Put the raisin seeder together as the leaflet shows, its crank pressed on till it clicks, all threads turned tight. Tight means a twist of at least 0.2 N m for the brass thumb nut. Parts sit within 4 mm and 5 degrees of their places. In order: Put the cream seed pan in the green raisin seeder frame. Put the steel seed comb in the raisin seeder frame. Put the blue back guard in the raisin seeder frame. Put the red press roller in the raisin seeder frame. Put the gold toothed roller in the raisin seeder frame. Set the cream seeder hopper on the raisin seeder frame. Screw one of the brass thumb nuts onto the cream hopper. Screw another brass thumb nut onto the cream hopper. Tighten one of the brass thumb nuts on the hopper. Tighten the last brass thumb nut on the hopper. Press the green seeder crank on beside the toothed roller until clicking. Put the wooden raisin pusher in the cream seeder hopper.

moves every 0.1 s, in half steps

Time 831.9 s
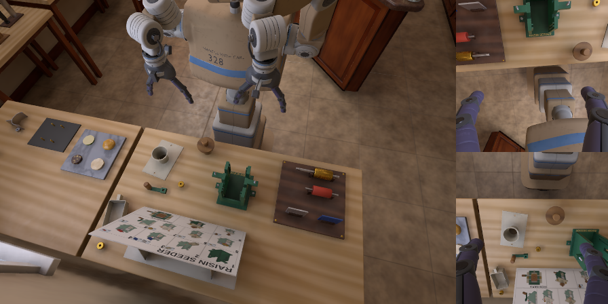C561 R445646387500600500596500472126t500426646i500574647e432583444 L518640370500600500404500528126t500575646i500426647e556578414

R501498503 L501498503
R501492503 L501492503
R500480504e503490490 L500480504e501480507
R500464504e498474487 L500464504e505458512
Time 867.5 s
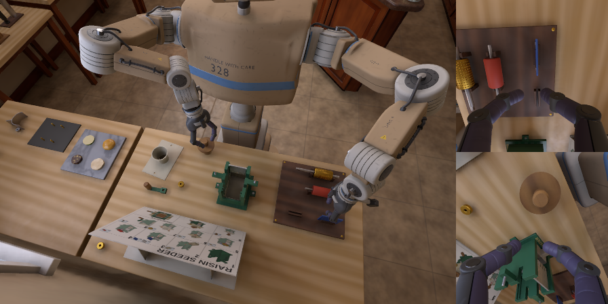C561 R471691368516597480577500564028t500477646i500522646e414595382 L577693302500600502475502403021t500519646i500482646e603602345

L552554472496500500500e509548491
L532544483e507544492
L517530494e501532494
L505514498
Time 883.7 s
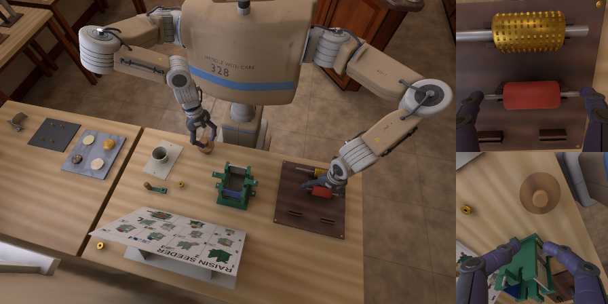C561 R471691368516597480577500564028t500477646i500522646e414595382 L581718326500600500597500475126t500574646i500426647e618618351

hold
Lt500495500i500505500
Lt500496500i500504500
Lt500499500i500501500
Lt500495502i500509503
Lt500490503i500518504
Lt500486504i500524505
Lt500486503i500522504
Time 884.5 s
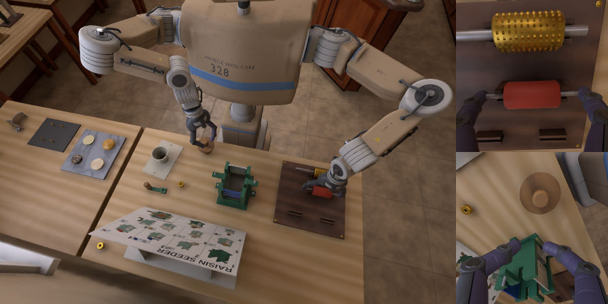C561 R471691368516597480577500564028t500477646i500522646e414595382 L581718325500600500597500475119t500568647i500433647e618618351

Lt500485503i500522503
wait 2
L498490504
L498478504
L496458503
L491440504
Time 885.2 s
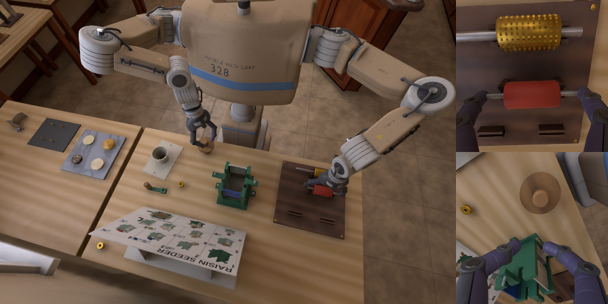C561 R471691368516597481577500564028t500477646i500522646e414595382 L581713325500600500597500475119t500568647i500433647e619616352

L477424504502500501500
L461414504503500499500
L438416505504500497500e453446478
L421426507505500498500e433444472
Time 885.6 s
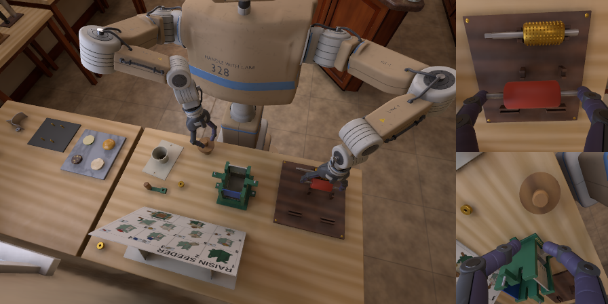C561 R472691368516597480577500564028t500477646i500522646e414595382 L573697326500600501597500475119t500568647i500433647e615607350

L408438506e421446473
L400450507503500499500e409450475
L396462506503500499500e403464476
L390468508504500500500e401482477
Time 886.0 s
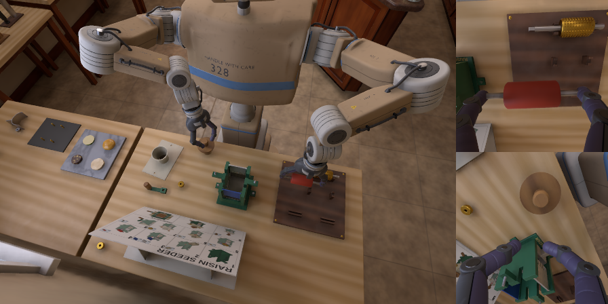C561 R471691368516597480577500564028t500477646i500522646e414595382 L552686326501600504597500475119t500568647i500433647e596596345

L390476508504500500500e398490482
L386484508504500500500e388486491
L386490508e387486502
L389494507502500501500e389498507
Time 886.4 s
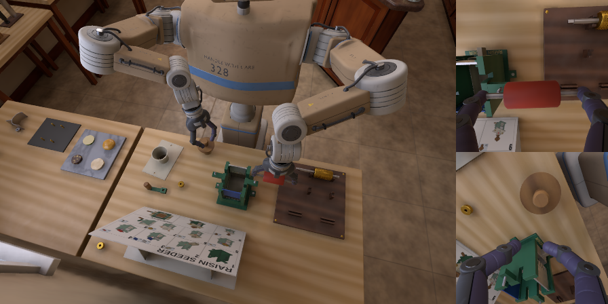C561 R471691368516597480577500564028t500477646i500522646e414595382 L528683327502600507597500475119t500568647i500433647e573593342

L389502507503500499500e386514512
L393510507503500499500e385524519
L407520508502500501500
L421524507502500501500
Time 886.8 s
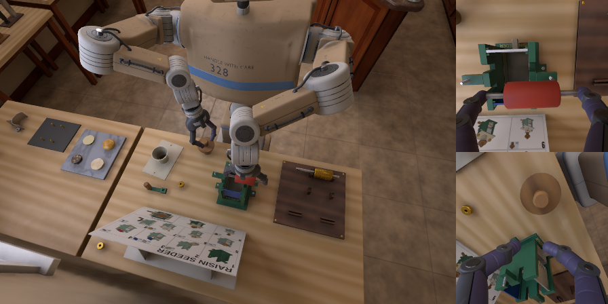C561 R471691368516597480577500564028t500477646i500522646e414595382 L504685327503599510597500476119t500568647i500433647e549597345

L448524503
L470518501
L490510501
hold
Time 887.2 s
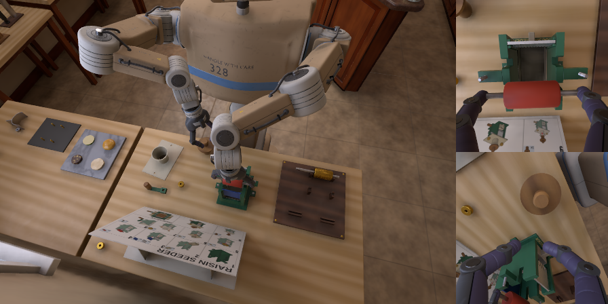C561 R471691368517597480577500564028t500477646i500522646e414595382 L496690327503599510597500476119t500568647i500433647e539603348

hold
L503496504
hold
L504500502
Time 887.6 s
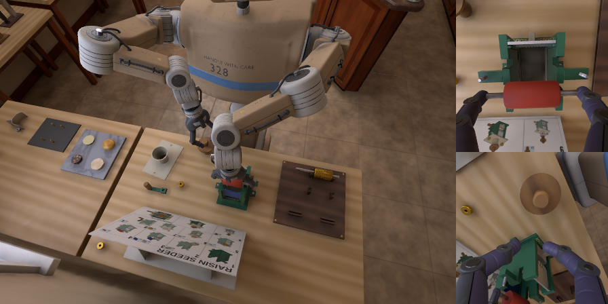C561 R471691368517597480577500564028t500477646i500522646e414595382 L496690328503599510597500475119t500568647i500433647e540603348

L504506502
L503516504500498500500
L503524504499498497500
L503528504
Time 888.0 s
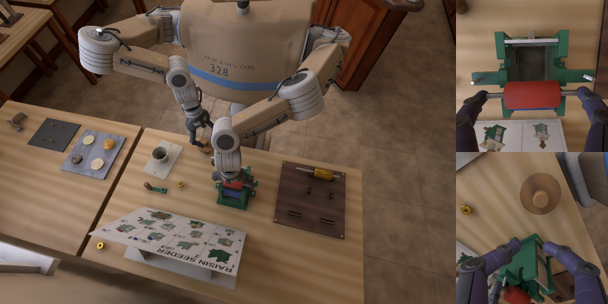C561 R471691368517597480577500564028t500477646i500522646e414595382 L496695327504599510597499476119t500568647i500433647e539605348

L503530504
L503530504
L504528502
L504520502
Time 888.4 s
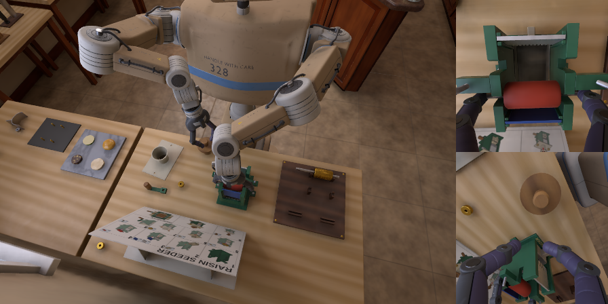C561 R471691368517597480577500564028t500477646i500522646e414595382 L496702328504599510597499476119t500568647i500433647e538610347

L503510504
hold
hold
hold
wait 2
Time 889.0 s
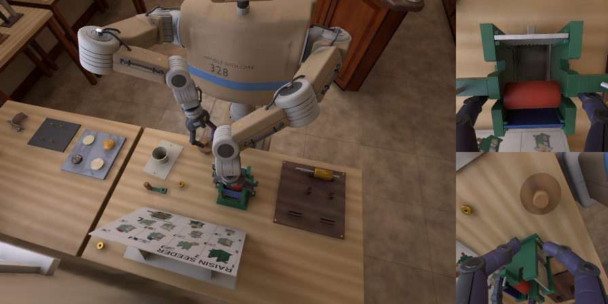C561 R471691368517597480577500564028t500477646i500522646e414595382 L496703328504599510597499476119t500568647i500433647e538611347

L505498503
L507498504
L505496503
hold
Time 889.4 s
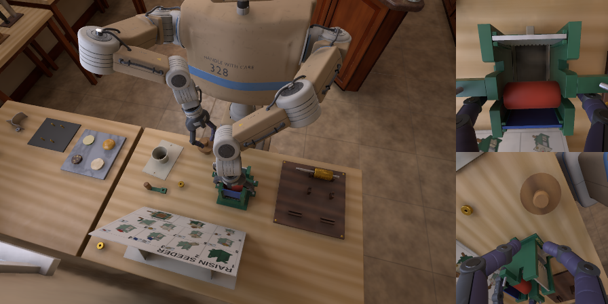C561 R471691368517597480577500564028t500477646i500522646e414595382 L496703328504599510597499476119t500568647i500433647e538611347

hold
L503498504t500488502i500519503
Lt500495501i500508502
Lt500501500i500499500
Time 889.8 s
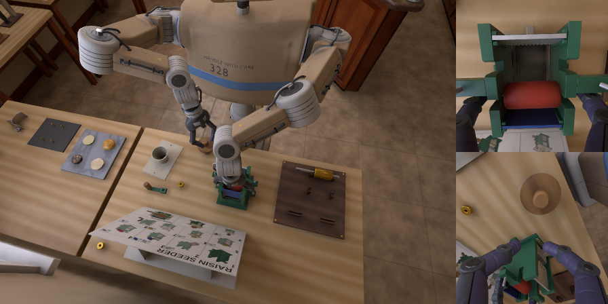C561 R471691368517597480577500564028t500477646i500522646e414595382 L496703328504599510597499476120t500569646i500433647e538611347

Lt500503500i500497500
Lt500504500i500495500
Lt500504500
hold
Li500499500
Li500499500
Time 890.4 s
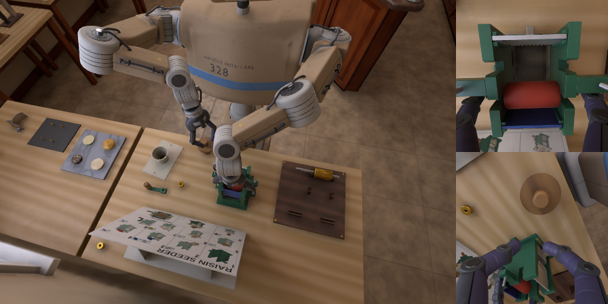C561 R471691368517597480577500564028t500477646i500522646e414595382 L496703328504599510597499476126t500575646i500427647e538611347

L503490504
L503482504
L504470502
L504458502
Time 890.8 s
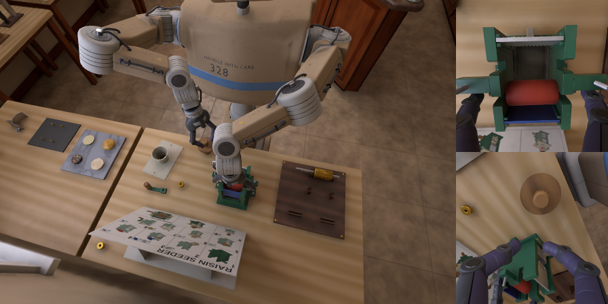C561 R471691368517597480577500564028t500477646i500522646e414595382 L496700328504599510597499476126t500575646i500426647e539609347

L510446503
L519442506t500497500i500503500
L536448509501500503500t500490501i500508501
L558458511500500504500t500495502i500507503
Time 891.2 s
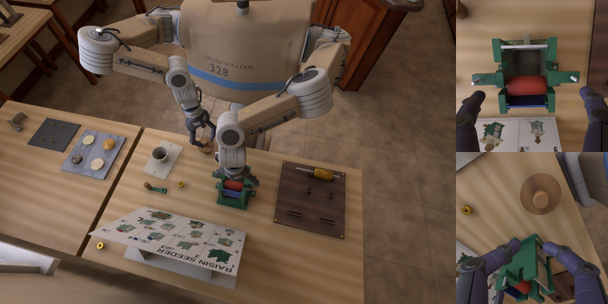C561 R471691368517597480577500564028t500477646i500522646e414595382 L500688328503600510597499476125t500571647i500430647e545601346

L580470512500500504500t500497499i500506499
L598482517500500504500t500499499i500502499
L606492520500500504500i500502498
L606496520498500504500t500497500i500502499e611492493
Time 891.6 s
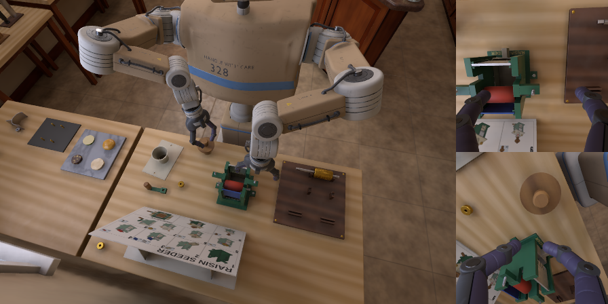C561 R471691368517597480577500564028t500477646i500522646e414595382 L519684332499600508597503476115t500567646i500435647e569597341

L607498518498500504500t500497500e610492504
L606500520500502504500t500499500
L601504519500502504500t500494501i500510502
L602508518501500503500t500501500i500502500
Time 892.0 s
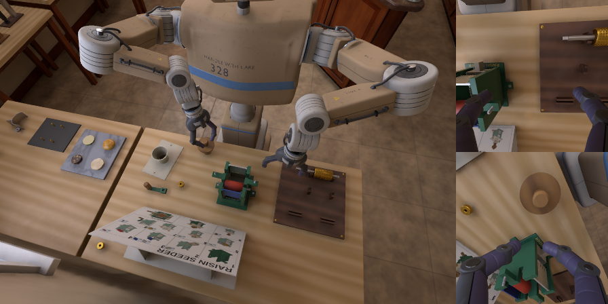C561 R471691368517597480577500564028t500477646i500522646e414595382 L542685336495600506597507476109t500564647i500439647e595597344

L600510517501500503500t500494501i500510501
L602512518498500504500t500501499i500496499
L601516519498500504500
L601520519498500504500e593532558
